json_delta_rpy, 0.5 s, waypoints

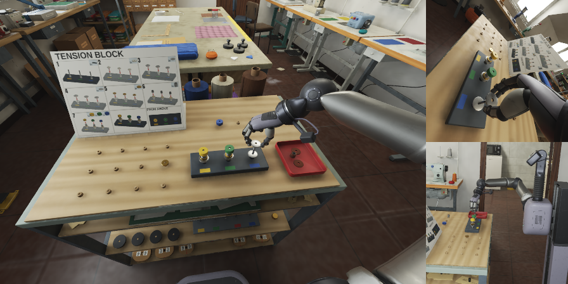R 453 -181 102, 1 1 -100, 42 91 2, 25, tips 13 19 104, 20 56 105, 5 58 105, -8 36 47. Base. Head -7 47. Camera 129 -12 472, 68 -8 -73, -12 -99 0

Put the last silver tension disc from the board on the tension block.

{"arm": {"position": {"x": -1.4, "y": 0.8, "z": -5.1}, "rotation": {"roll": 0.0, "pitch": 0.0, "yaw": 0.7}, "grip": 0.13, "thumb": {"thumb_x": 1.0, "thumb_y": 12.0, "thumb_z": -2.9}, "index": {"index_x": -0.9, "index_y": -6.7, "index_z": -1.8}, "middle": {"middle_x": -0.1, "middle_y": -4.1, "middle_z": -0.9}, "ring": {"ring_x": 0.0, "ring_y": 0.0, "ring_z": -0.1}}, "base": {"forward": 0.2, "left": -0.1, "turn_left": 0.0}}
